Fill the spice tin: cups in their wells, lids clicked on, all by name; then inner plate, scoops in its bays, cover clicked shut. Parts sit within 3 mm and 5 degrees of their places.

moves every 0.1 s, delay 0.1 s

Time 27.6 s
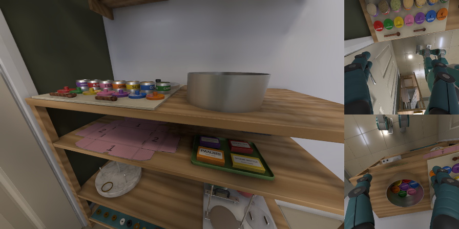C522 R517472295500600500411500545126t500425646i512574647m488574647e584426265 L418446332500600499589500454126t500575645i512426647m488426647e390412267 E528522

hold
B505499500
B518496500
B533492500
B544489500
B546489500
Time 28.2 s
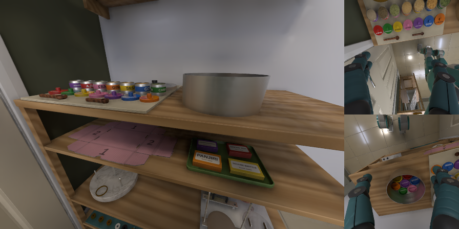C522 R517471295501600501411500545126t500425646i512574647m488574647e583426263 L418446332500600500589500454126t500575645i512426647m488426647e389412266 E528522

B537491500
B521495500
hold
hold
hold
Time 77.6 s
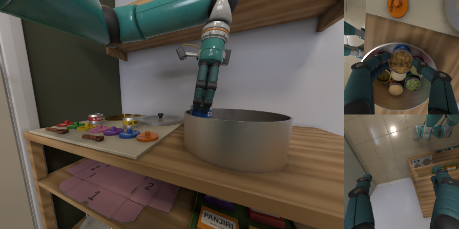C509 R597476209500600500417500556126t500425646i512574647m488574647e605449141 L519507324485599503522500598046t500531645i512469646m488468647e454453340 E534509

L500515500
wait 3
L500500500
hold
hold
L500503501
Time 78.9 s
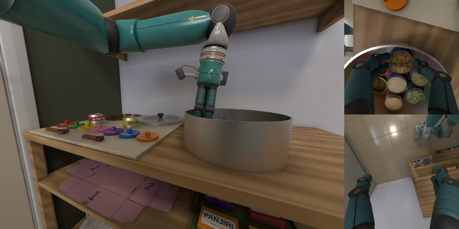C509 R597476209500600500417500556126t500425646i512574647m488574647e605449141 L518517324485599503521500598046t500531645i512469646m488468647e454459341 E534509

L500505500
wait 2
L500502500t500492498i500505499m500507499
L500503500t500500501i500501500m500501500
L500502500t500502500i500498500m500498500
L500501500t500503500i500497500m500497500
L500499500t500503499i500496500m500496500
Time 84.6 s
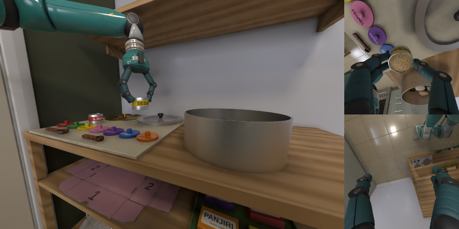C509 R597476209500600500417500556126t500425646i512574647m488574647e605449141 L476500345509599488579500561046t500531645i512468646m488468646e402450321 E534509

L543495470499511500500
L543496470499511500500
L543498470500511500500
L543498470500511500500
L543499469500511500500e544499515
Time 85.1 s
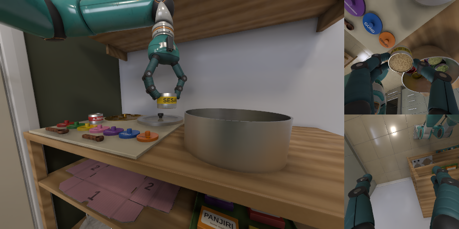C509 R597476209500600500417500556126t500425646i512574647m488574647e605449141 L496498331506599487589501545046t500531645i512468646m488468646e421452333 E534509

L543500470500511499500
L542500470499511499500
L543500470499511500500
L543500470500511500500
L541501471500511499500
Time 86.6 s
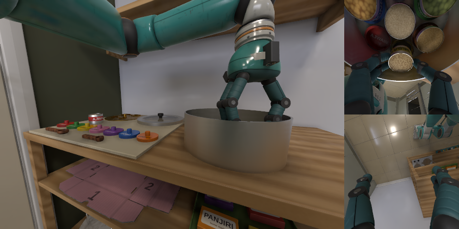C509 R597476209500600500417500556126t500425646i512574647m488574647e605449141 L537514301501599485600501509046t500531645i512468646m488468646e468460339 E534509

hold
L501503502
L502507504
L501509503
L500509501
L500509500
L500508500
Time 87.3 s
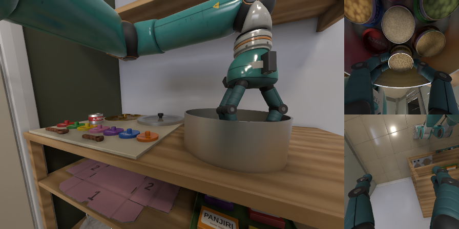C509 R597476209500600500417500556126t500425646i512574647m488574647e605449141 L538517303501599485600501510046t500531645i512468646m488468646e468462339 E534509

L500505500
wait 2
L500502500t500492498i500506499m500506499
Lt500499500i500501500m500501500
Lt500502500i500499500m500498500
L500500500t500503500i500497500m500497500
L500499500t500503500i500497500m500497500
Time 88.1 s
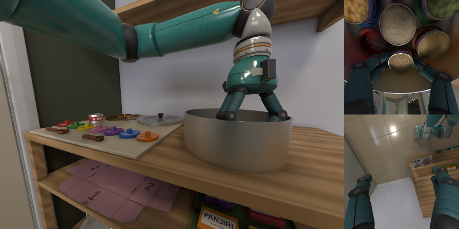C509 R597476209500600500417500556126t500425646i512574647m488574647e605449141 L538520303501599485600500510050t500533645i512467647m488466646e468463340 E534509

L500495500
L500485500t500502500m500499500
L500475500
L500468500i500499500
L498465502t500501500
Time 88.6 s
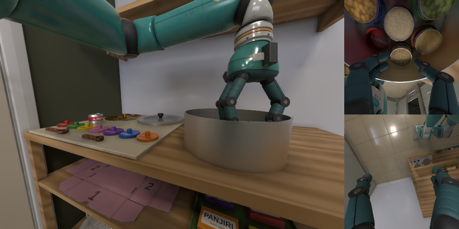C509 R597476209500600500417500556126t500425646i512574647m488574647e605449141 L538512302501599485600500510055t500536645i512465646m488464646e468460339 E534509

L490473506500499500500
L480484512500497500500t500502500i500499500m500499500
L468494518499495500500
L460498523499493500500i500498500
L455500527500492500500m500499500e446497499
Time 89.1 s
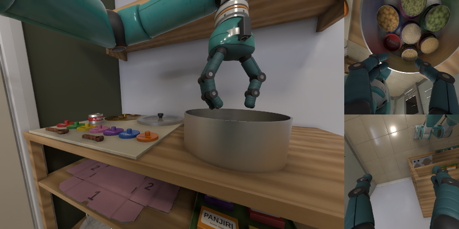C509 R597476209500600500417500556126t500425646i512574647m488574647e605449141 L530502307502599485599500514057t500538645i512464646m488464646e458455340 E534509

L452500528500492500500t500501500m500499500e441494494
L451500529499492500500
L451500529499492501500t500501500i500499500m500498500
L451500529500492501500
L451500528500492500500t500501500i500498500
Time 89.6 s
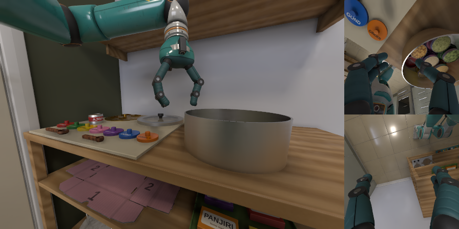C509 R597476209500600500417500556126t500425646i512574647m488574647e605449141 L502502324505599484595500530059t500539645i512462646m488462646e427454336 E534509

L451500528500492500500
L452500529500492500500t500502500m500499500
L452500529500492501500
L451500529500492501500i500499500m500498500
L451500529500492500500
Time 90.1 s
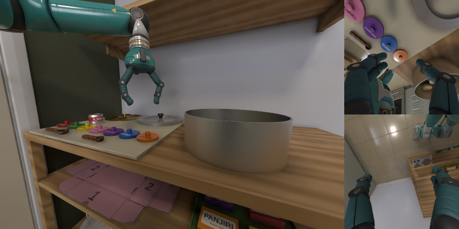C509 R597476209500600500417500556126t500425646i512574647m488574647e605449141 L476502339507599485590500544062t500540645i512461646m488461646e403451322 E534509

L451500528500492500500t500501500i500498500
L451500528500492500500
L451500529500492501500t500502500m500499500
L451500529500492501500e490498487
L452500528500492500500i500499500m500498500e492500490
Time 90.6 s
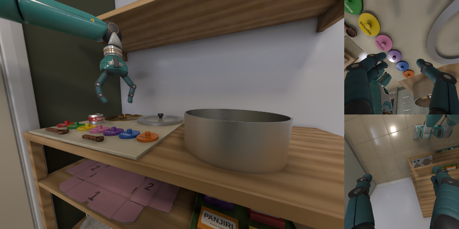C509 R597476209500600500417500556126t500425646i512574647m488574647e605449141 L449502355510598485582501557065t500542645i512459646m488460646e392447310 E534509

L451500528501492500500
L451500528501492501500t500501500i500498500
L452500527500492501500
L456502526500493500500i500499500
L468510518500495500500
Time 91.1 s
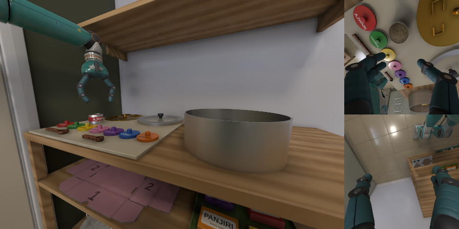C509 R597476209500600500417500556126t500425646i512574647m488574647e605449141 L426502369512598486574500568068t500543645i512458646m488458646e390447307 E534509

L483516510500497501500
L494512504
hold
hold
L500500500
hold
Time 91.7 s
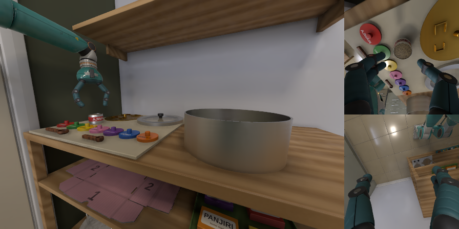C509 R597476209500600500417500556126t500425646i512574647m488574647e605449141 L417507374512598487570501571068t500543645i512458646m488458646e391448309 E534509

hold
L501507500501500500500
L501515500t500499500
L501519500t500495500i500503500m500503500
L501520500t500496500
L500517500t500489500i500512500m500512500
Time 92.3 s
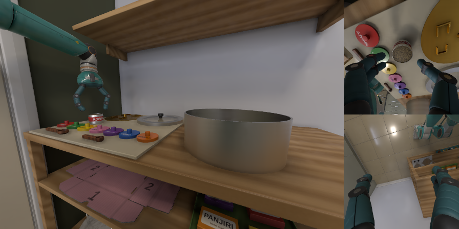C509 R597476209500600500417500556126t500425646i512574647m488574647e605449141 L417512374512598488570500571067t500542645i512458646m488458646e391448309 E534509

L500514500t500498500i500502500m500502500
L500508500t500493500i500506500m500506500
Lt500501500i500505500m500505500
Li500505500m500505500
Li500505500m500505500
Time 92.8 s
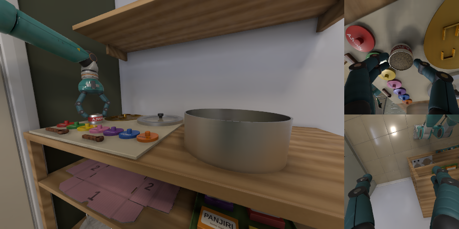C509 R597476209500600500417500556126t500425646i512574647m488574647e605449141 L417518374513598488570500571051t500534645i512466647m488466646e392448310 E534509

Lt500493499i500502499m500502499
Lt500486498i500505499m500506499
Lt500481496i500508498m500509498
Lt500484497i500510498m500511498
Lt500484496i500513497m500513497
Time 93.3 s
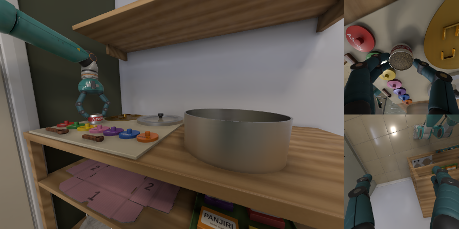C509 R597476209500600500417500556126t500425646i512574647m488574647e605449141 L417518374513598488570500571047t500532645i512468646m488469646e391448310 E534509

hold
L500498500
L500488500i500513498
L501476500
L502468499
L506466496500502499500
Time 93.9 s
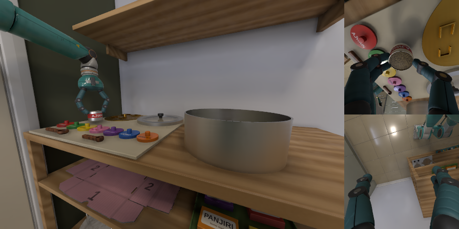C509 R597476209500600500417500556126t500425646i512574647m488574647e605449141 L417513374513598488570500571046t500532645i512468646m488469646e391448309 E534509

L520474488500508499500
L535485478500515500500e497501497
L544492473500518500500
L547495472500519500500
L547497470499519500500
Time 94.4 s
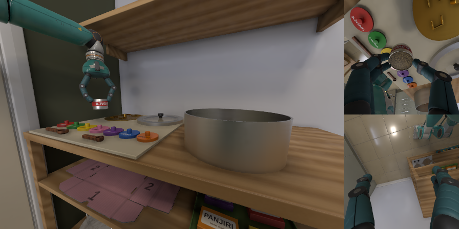C509 R597476209500600500417500556126t500425646i512574647m488574647e605449141 L430501366510599486582499557046t500532645i512468647m488469646e390447307 E534509

L546497470499519500500
L546497471499519499500
L547497471499519499500
L547497471499519499500
L547497471500519500500
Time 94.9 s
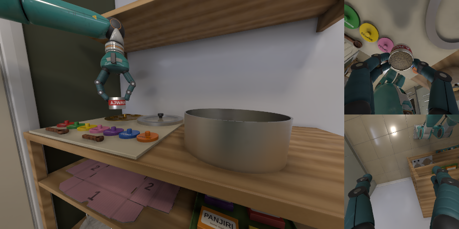C509 R597476209500600500417500556126t500425646i512574647m488574647e605449141 L452500351505598484596500528046t500532645i512468647m488469646e394448312 E534509

L547497471500519500500
L546497471499519499500
L546497471499519499500e534504526
L546497471500519500500e540502526
L547497470500519500500
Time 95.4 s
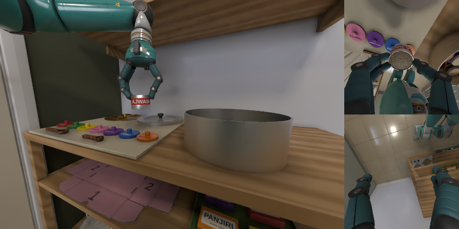C509 R597476209500600500417500556126t500425646i512574647m488574647e605449141 L477498336499598483600500493046t500532645i512468647m488469646e408451326 E534509

L546498470499519500500
L546499470499519499500
L546500471499519499500
L545500471500518500500e557500511
L542500473500517500500
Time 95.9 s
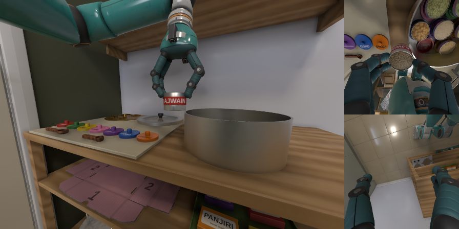C509 R597476209500600500417500556126t500425646i512574647m488574647e605449141 L504497318492598484589500455046t500532645i512468647m488469646e436454338 E534509

L534500478500514499500
L525501484500510499500
L515506490500506500500
L508512495500504500500
L503522498
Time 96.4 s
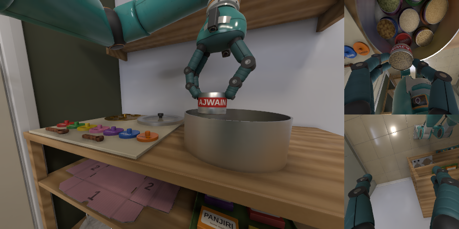C509 R597476209500600500417500556126t500425646i512574647m488574647e605449141 L520498307488598487576500435046t500532645i512468647m488469646e457454340 E534509

L500530500
L499531500
L500527500
L500516500
hold
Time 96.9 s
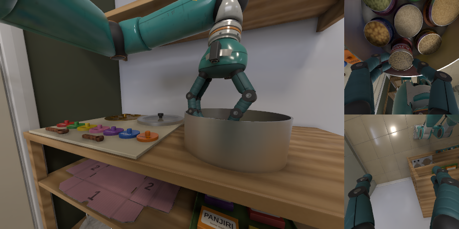C509 R597476209500600500417500556126t500425646i512574647m488574647e605449141 L521511307488598487575500434046t500532645i512468647m488469646e458461341 E534509

hold
hold
hold
L501503500
L501506500
L501508500
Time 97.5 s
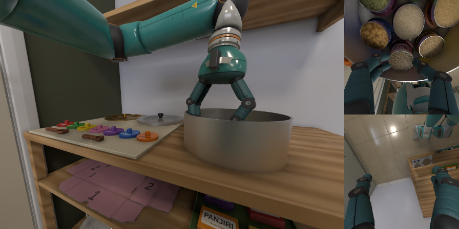C509 R597476209500600500417500556126t500425646i512574647m488574647e605449141 L521514307489598487575500434046t500532645i512468647m488469646e458462341 E534509

L501508500
L500508500
L499507500
L500505500
hold
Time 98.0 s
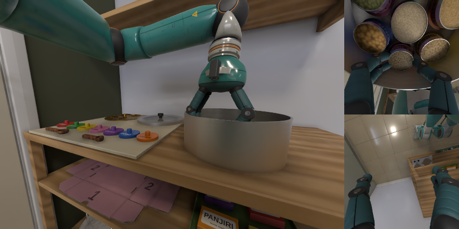C509 R597476209500600500417500556126t500425646i512574647m488574647e605449141 L521518307489598487575500434046t500532645i512468647m488469646e458465341 E534509

hold
L500501501t500489497i500510498m500509498
Lt500496500i500503500m500503500
Lt500501500i500499500m500499500
L500500500t500502500i500498500m500498500
L500499500t500503500i500496500m500497500
L500496500m500497500e501493499
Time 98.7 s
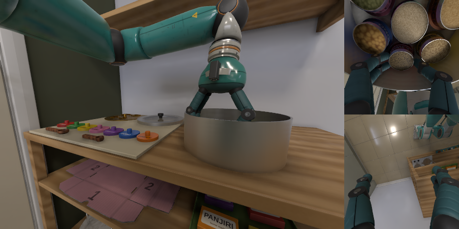C509 R597476209500600500417500556126t500425646i512574647m488574647e605449141 L521519307489598487575500434050t500534645i512467647m488468646e458465341 E534509

L500485500i500498500
L500474500t500501500
L500468500t500501500
L497467501500499500500i500501500
L488475505500497500500
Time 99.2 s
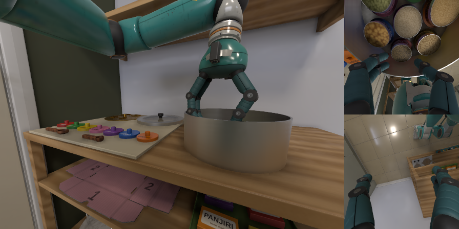C509 R597476209500600500417500556126t500425646i512574647m488574647e605449141 L521509307489598487575500434055t500536645i512464647m488465646e458459341 E534509

L477486510500494500500t500499500
L465494516501491500500t500496500i500503500m500503500
L456499520502489500500t500498500m500502500
L451500522502488499500t500495499i500504499m500504499
L449500522502488499500t500499500i500502500m500502500e437491482
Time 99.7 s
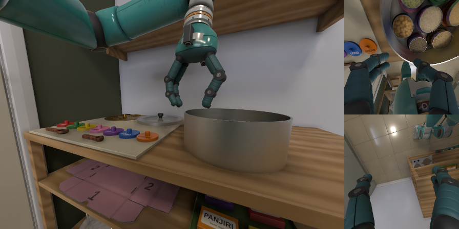C509 R597476209500600500417500556126t500425646i512574647m488574647e605449141 L507502314491599487583500445051t500534645i512466647m488466646e440455339 E534509

L448500523502487500500t500496500i500503500m500503500
L449500523502487500500t500499501
L449500523502487501500t500496500i500503500m500503500
L448500523502487501500t500499500m500502500
L448499523503487500500i500501500
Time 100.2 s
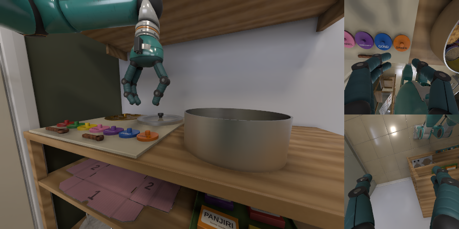C509 R597476209500600500417500556126t500425646i512574647m488574647e606449141 L480502326495599489594501466044t500531646i512470647m488470646e408451326 E534509

L448499523503487500500m500499500
L448500523503487501500t500496499i500502500m500502500
L449500523502487501500t500498500
L449500522502487501500t500496500i500503500m500503500
L448500523503487501500t500499500e484494472
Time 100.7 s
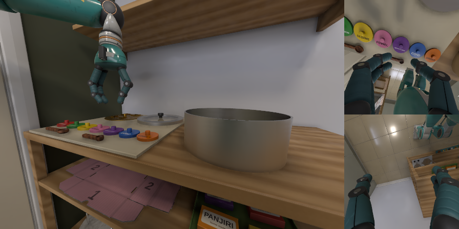C509 R597476209500600500417500556126t500425646i512574647m488574647e606449141 L452502338497600492599502490039t500528645i512472646m488472646e389445305 E534509

L448500523503488502500t500497500i500502500m500502500
L449500523502488501500t500493498i500506499m500505499
L448501522502487502500t500499500i500501500m500501500
L448500522503487502500t500495499i500505499m500504500
L449500522503487502500t500501501i500500501m500500501e497500492
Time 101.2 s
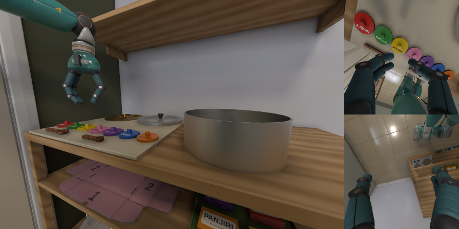C509 R597476209500600500417500556126t500425646i512574647m488574647e605449141 L427502349498600495599503512030t500523644i512476646m488475646e383442292 E534509

L450500523502487502500t500496499i500503499m500503499e498503497
L452507521502488502500t500500501i500500501m500501500
L458514518502489502500t500495499i500504499m500504499
L474521511501493501500t500501500i500500501m500500501
L490524505t500503501m500500501
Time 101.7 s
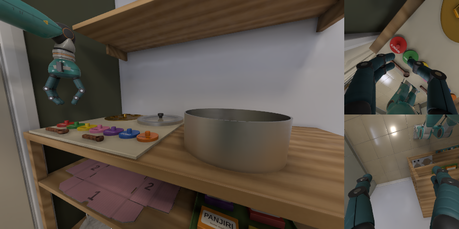C509 R597476209500600500417500556126t500425646i512574647m488574647e605449141 L398505362496600498593505537025t500521645i512478646m488478646e383442291 E534509

L498516501t500504501
hold
L500500500
hold
hold
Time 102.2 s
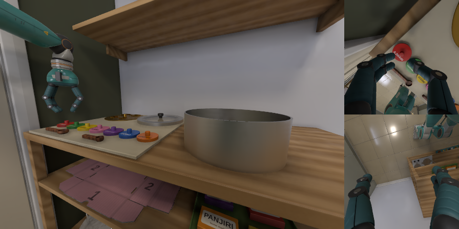C509 R597476209500600500417500556126t500425646i512574647m488574647e605449141 L396512363495600498592505539028t500523645i512478647m488478647e383442292 E534509

L501508500t500499500i500502500m500502500
L502515500t500495499i500505499m500504499
L502519500500500501500t500499500i500501500m500501500
L501519500t500495499i500505499m500504499
L500517500t500498500i500503500m500502500
